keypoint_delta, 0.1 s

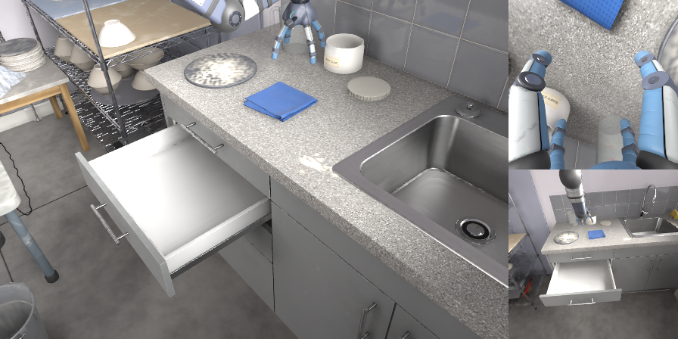R 113 567 1269, 0 100 0, -40 0 92, 150, tips 0 -86 147, 86 0 147, 0 86 147, -86 0 147. Base. Camera 1555, -3 64 77, 100 5 0

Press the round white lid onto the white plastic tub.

B509497495
